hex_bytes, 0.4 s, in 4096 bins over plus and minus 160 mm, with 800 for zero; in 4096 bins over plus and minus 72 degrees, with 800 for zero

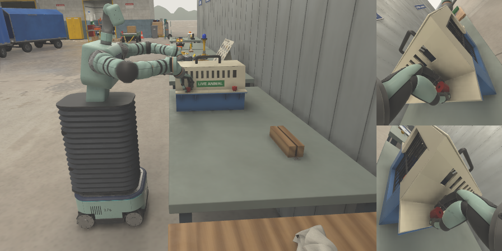R -9 363 1466, 14 98 16, 64 -22 73, 21, tips 11 23 104, 18 57 105, 3 57 106. L -22 362 1802, 13 98 -17, -57 22 79, 21, tips 15 -21 104, 18 -55 106, 3 -55 105. Base. Camera 507, -1 37 93, 100 2 0

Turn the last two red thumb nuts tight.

80681D8017F471FBABEB58008008008008008008008008007F07FE80280D8F0BCAEB37EB7FC7F7800800800800800800800800800
